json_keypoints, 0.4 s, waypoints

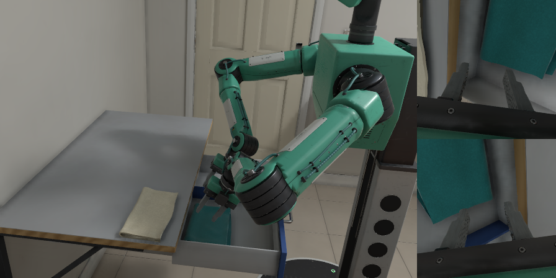R 471 32 799, 49 0 -87, 87 0 49, 50. L 471 195 801, 48 0 -88, -88 0 -48, 49. Base. Camera 369 1217 1523, 10 -91 -41, -99 -13 4
{"right": {"points": [412.6, 31.2, 903.3, 440.9, 31.7, 781.6, 501.6, 31.9, 815.6]}, "left": {"points": [412.9, 195.1, 905.6, 440.6, 194.6, 783.9, 501.1, 194.9, 817.2]}, "base": [0.0, 0.0, 0.000]}

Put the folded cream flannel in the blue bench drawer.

{"right": {"points": [453.1, 48.9, 982.4, 457.4, 48.9, 856.6, 528.7, 49.2, 881.8]}, "left": {"points": [456.1, 227.3, 987.2, 458.3, 227.0, 861.3, 530.5, 227.2, 885.6]}}
